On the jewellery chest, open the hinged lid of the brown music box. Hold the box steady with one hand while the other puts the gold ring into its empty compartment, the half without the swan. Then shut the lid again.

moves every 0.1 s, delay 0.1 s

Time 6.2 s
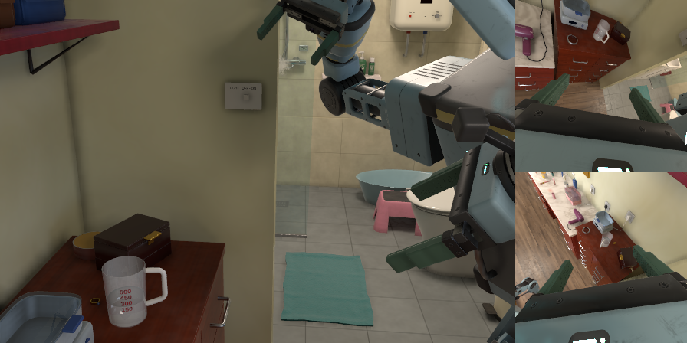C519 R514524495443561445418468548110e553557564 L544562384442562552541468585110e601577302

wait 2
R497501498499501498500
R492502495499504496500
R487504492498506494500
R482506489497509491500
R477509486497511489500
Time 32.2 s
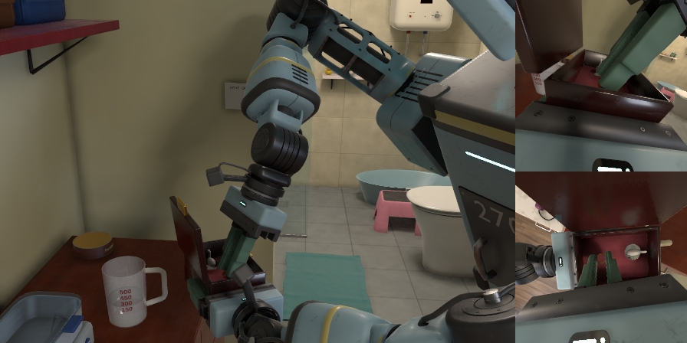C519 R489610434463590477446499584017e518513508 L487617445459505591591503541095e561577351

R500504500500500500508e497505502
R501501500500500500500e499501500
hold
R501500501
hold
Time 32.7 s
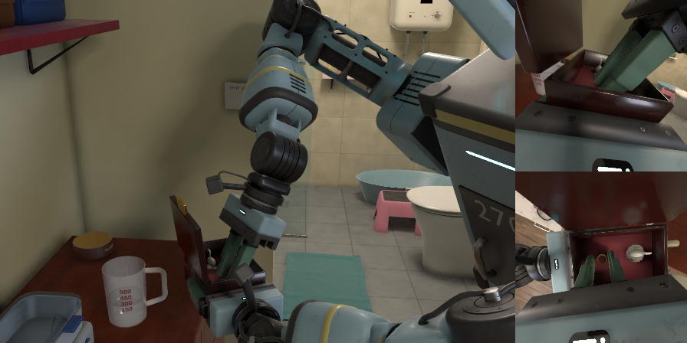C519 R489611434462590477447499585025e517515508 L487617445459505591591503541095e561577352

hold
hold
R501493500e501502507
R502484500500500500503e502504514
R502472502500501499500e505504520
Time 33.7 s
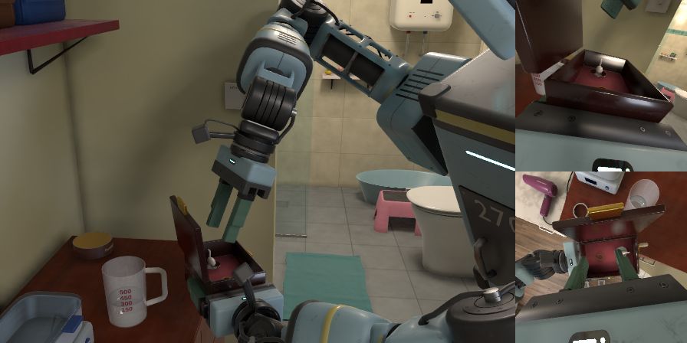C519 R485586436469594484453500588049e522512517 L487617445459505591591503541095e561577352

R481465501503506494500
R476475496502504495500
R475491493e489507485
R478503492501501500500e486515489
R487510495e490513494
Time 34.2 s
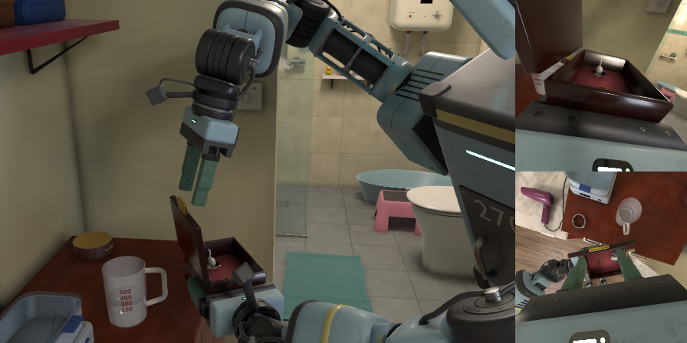C519 R473576434475596489459500591055e519513511 L487617445459505591591503541095e561577352

R496509498
R500504500
hold
hold
R500500500500500500479
hold
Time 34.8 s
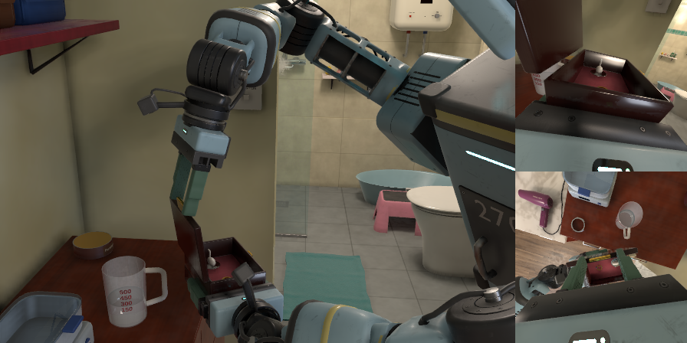C519 R472579433474596489459499591055e518514510 L487617445459505591591503541095e561577352

R501500500
hold
R502500501
R508499504500500500500
R517499507500500500496
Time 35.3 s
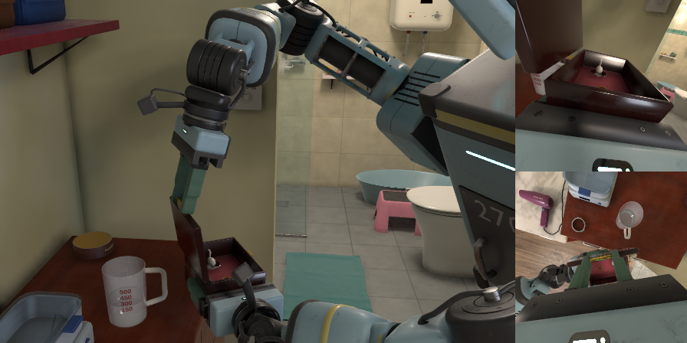C519 R473578434474596488459500591038e518514511 L487617445459505591591503541095e561577352

R527502512
R536506516502499499500
R538513517503499498500
R536520516e505505517
R532526514
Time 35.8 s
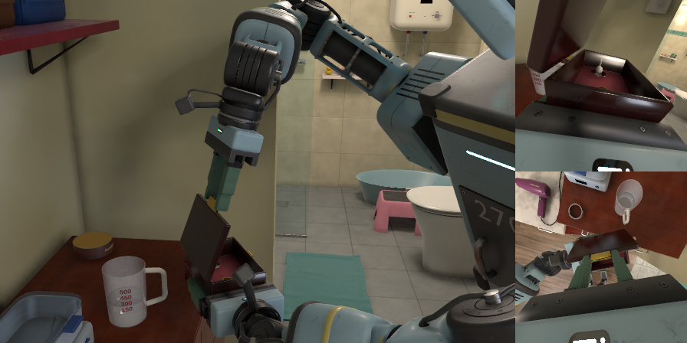C519 R488582441475596489459500591038e523514522 L487617445459504591591502541095e561577352

R528531512501500499500
R523535510
R517537508502500501490
R508531505499500507500
R503524503497500512500
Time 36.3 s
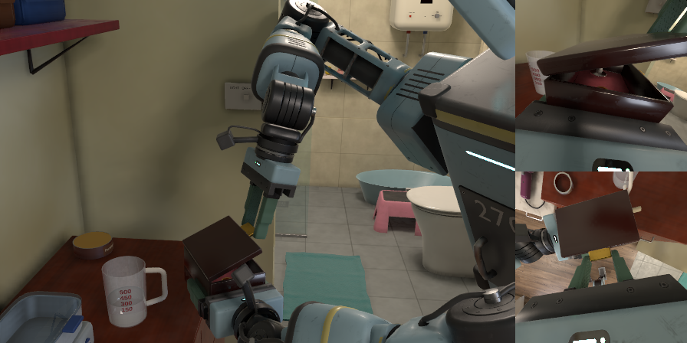C519 R501598446474596487459501591038e522519526 L487617445459504591591502541095e561577352

R502518502496501513500
R501514501497501512500
R499510500497500509500
R499508500499500506500
R498502500500500503500
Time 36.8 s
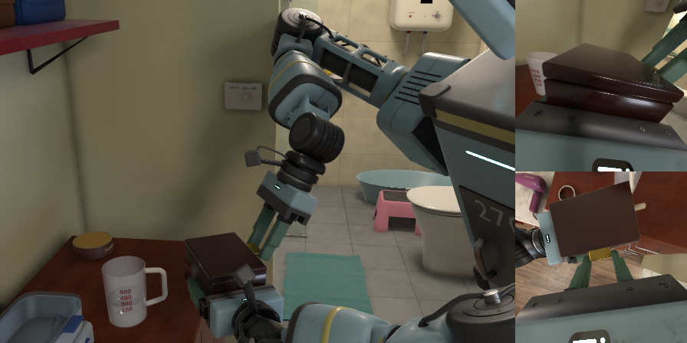C519 R502606447455587479459501591037e521524528 L487617445459504591591505541095e561578352

R499497500502500499500
R499494499503500498500
R499495499502500498500
hold
hold
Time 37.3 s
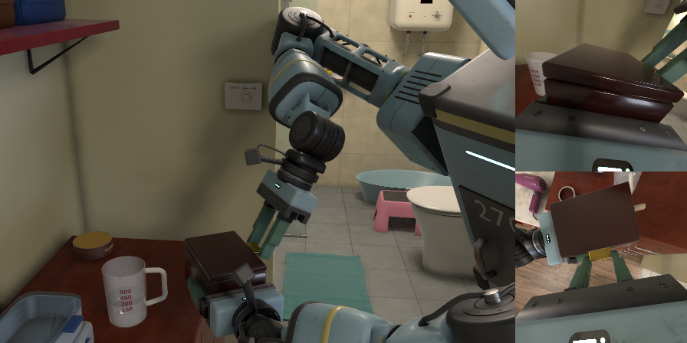C519 R501604447457588481459500591037e521522527 L487616445459504591591502541095e561577352

R500499500
hold
R500499500501500500510
R500499500501500500509
hold
hold
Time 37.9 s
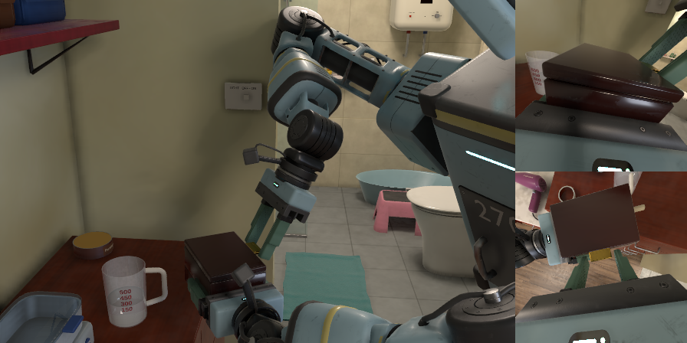C519 R501604447457588481459500591047e521522527 L487617445459505591591503541095e561577352

R501500500500500499500
R500503500502500495500
R499507500505500491500
R499510500507500487500
R500511499507500485500
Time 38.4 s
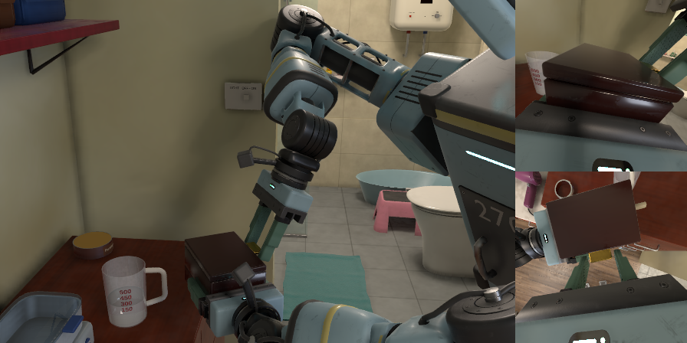C519 R501606447466593485459499591046e520520523 L487617445459505591591503541095e561577352

R499510499506500487500
R499508499504500491500
R499505500502500495500
hold
hold
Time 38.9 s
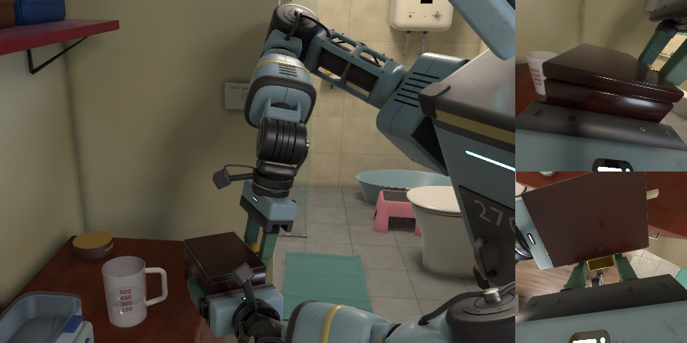C519 R500611446482598493459499591046e517521519 L487617445459505591591503541095e561577352

R501499499500500500460
R501499499500500500460
R500499500500500500460
R501500500500500500490
R501500500500500500490
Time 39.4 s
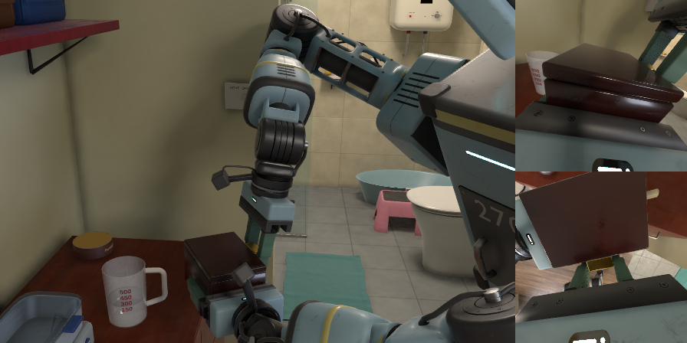C519 R500610446482598493459499591037e517521519 L487617445459505591591503541095e561577351

R501500500500500500490
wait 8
L500498500500500500516
hold
L501501500500500500500
R499496498499500503500 L501502500
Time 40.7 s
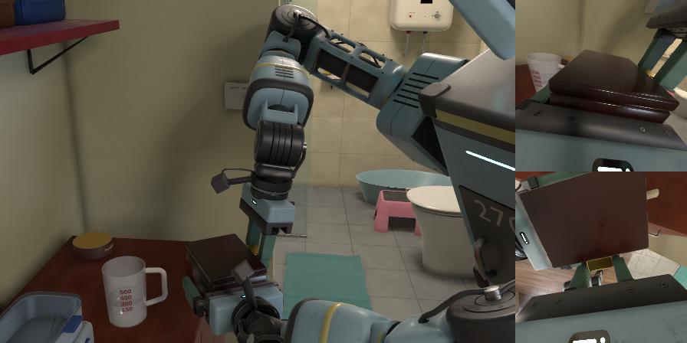C519 R501612446484599494459499591037e517521518 L487616445459504591591503540110e561577351

L502501496
L505501489
L510500479e506495478
L514499468e509492468
L517498461e513491463
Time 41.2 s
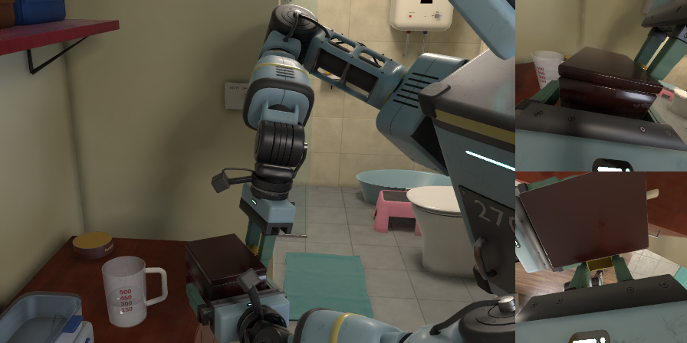C519 R501611446483598494459499591037e517521518 L491616437459504591591503541110e564575343

L518498459e515491463
R500496504500502502500 L517492463497500499500
R501497513502505502500 L514485470492500497500
R501496524504509502500 L509481479491500496500
R501497534507512502500e508500516 L506486488492500496500
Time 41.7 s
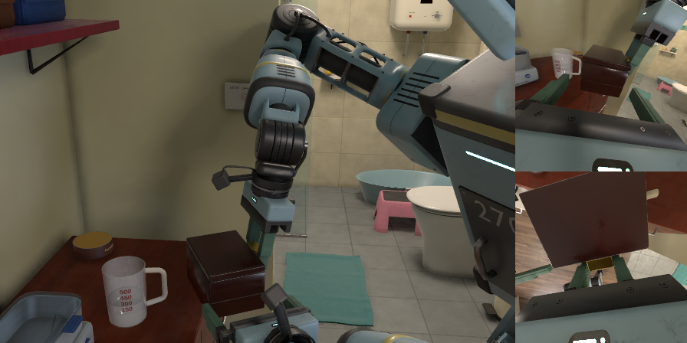C519 R501611452483599499466495594037e518520520 L498610419459513590591503541110e570563326

R499497538508515503500 L503493495495500498500
R496498537509516503500 L501496498
R491498534508516503500
R485498531507517503500
R478500529506517503500
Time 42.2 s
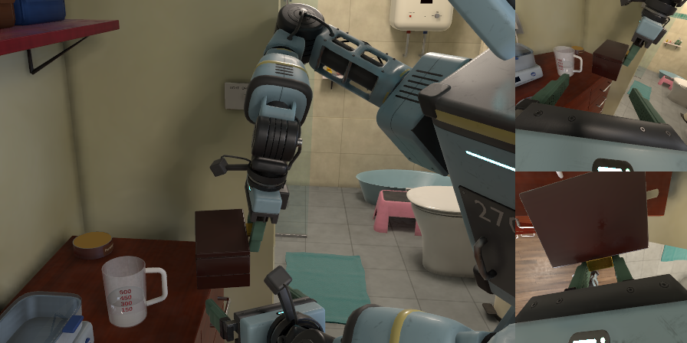C519 R497611470483597519495480598037e522521527 L499608418459518589591503541110e571559324

R468501527505518503500
R460503523502517504500
R454505519499516504500
R451507516497515503500
R449507514495513504500e492514497
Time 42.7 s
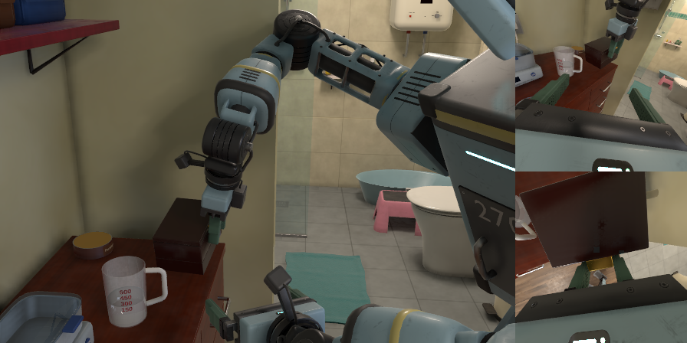C519 R475615482489596524526480594037e519525526 L499609418459518589591503541110e571559324

R449507513493511505500e493517500
R449507515491511505500
R454509518491511505500
R460512521492511506500
R471515518494508505500
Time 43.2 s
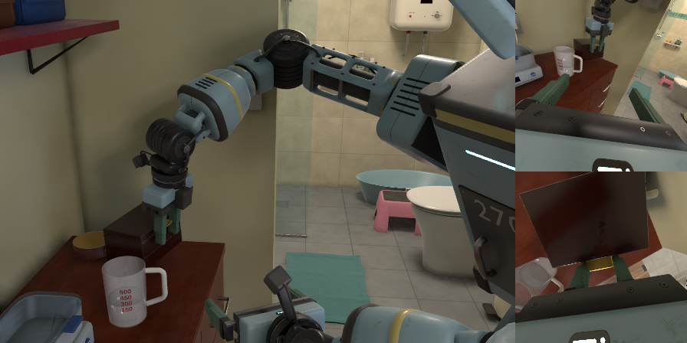C519 R450622491488599510546497589037e515535526 L499609418459518589591503541110e571559324

R486516509
R496514501
R500509498501500502500
R500504498501500502516
hold
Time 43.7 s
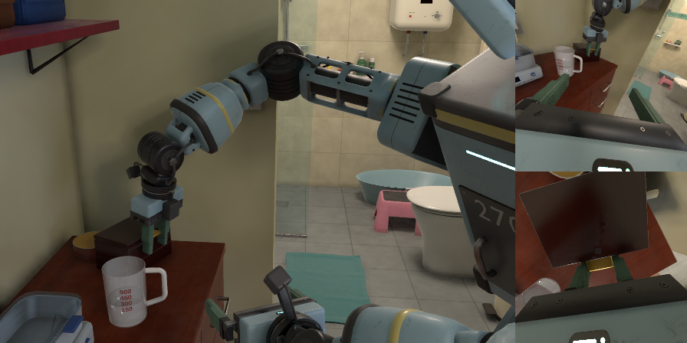C519 R446629493486599509549499587041e514539524 L499608418459518589591503541110e571559325

hold
hold
hold
hold
hold
R501493500
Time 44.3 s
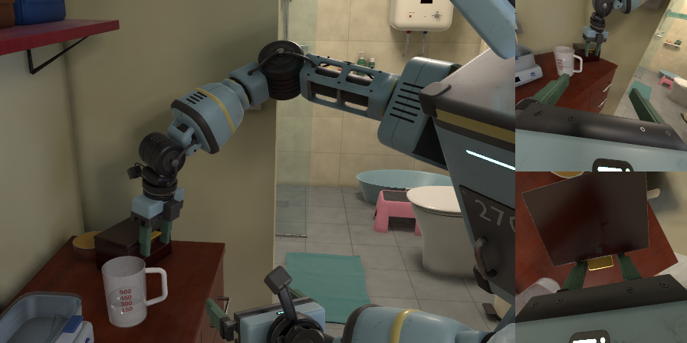C519 R446629493485599508548500587053e514539524 L499609418459518589591503541110e571559325

R502484499
R502471497500500501500
R500462496501500503500e508486508
R495460493504500508500
R491465490507500512500
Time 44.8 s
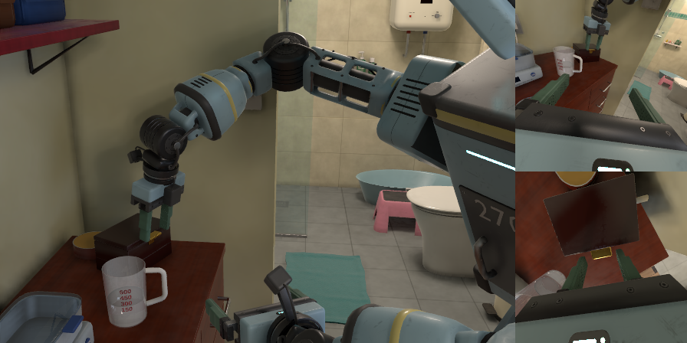C519 R447615492481598510548501588053e517533527 L499609418459518589591503541110e571559324

R489467487509500514500
R490470487509500514500
R492477490506500511500
R495485494503500507500
R498493498
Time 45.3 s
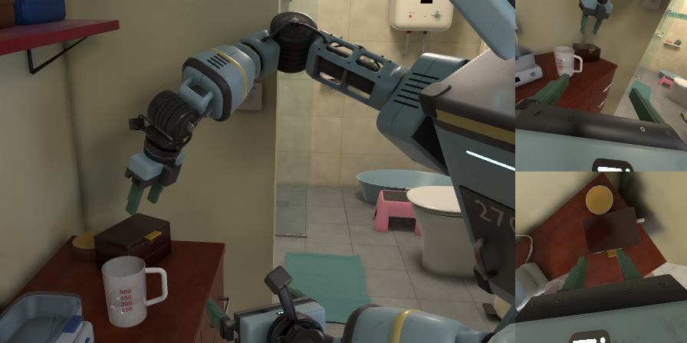C519 R442600486460589522548500588053e518523523 L499608418459518590591503541110e571559324

R499498500501500501500
hold
hold
hold
hold
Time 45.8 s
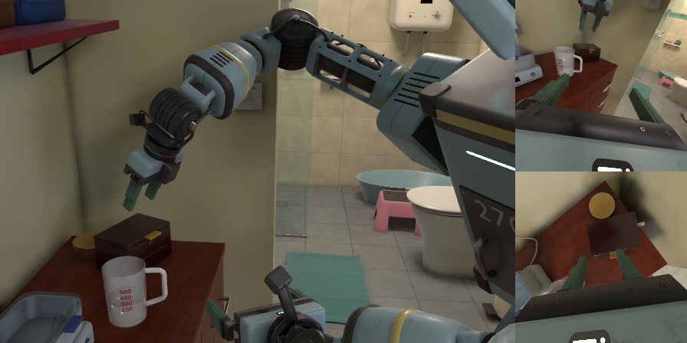C519 R442599486459588523548500588053e518523522 L499608418459518589591503541110e571559324

hold
hold
hold
hold
hold
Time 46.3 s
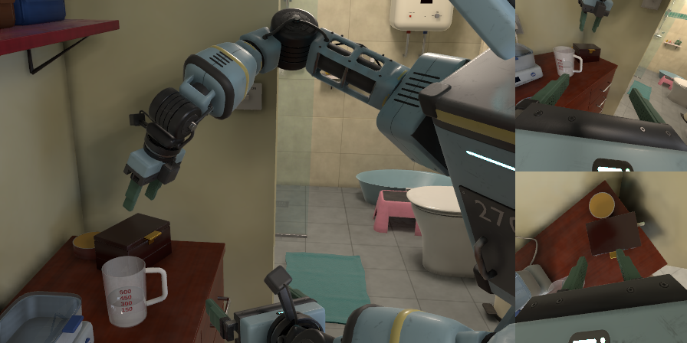C519 R442599486459588523548500588053e518523522 L499608418459518589591503541110e571559324

hold
hold
hold
hold
hold
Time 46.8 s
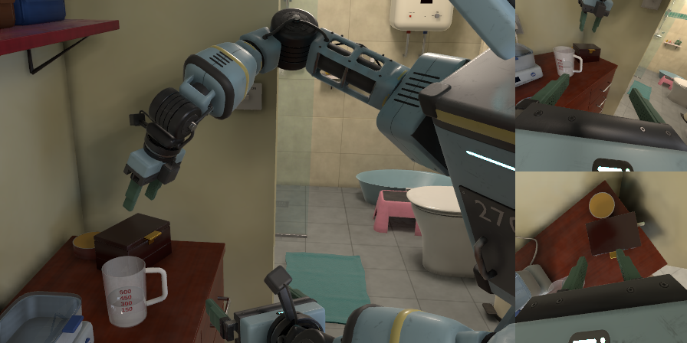C519 R442599486459588523548500588053e518523522 L499608418459518589591503541110e571559324

done
